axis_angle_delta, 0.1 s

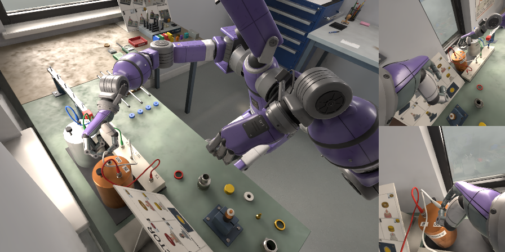R 714 93 177, -10 75 -66, 99 14 0, 2, tips 18 34 107, 18 57 108, 6 45 63, -10 43 55. L 467 304 332, -2 -14 -99, -99 14 0, 13, tips 17 -27 106, 18 -66 108, 7 -43 74, -10 -40 66. Base. Camera 713 503 720, -38 -57 -73, -88 45 11

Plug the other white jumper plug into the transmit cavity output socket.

right position: -0.4 1.9 -0.5; rotation: 0.99 0.12 0.00 3.8; gripper: 0.0; thumb: 0.1 0.7 -0.3; index: 0.1 -0.8 -0.4; middle: 0.0 0.0 0.0; ring: 0.0 -0.1 0.1
left position: 0.0 0.0 0.0; gripper: 1.2; thumb: 0.0 0.0 0.0; index: 0.0 0.0 0.0; middle: 0.0 0.0 0.0; ring: 0.0 0.0 -0.1
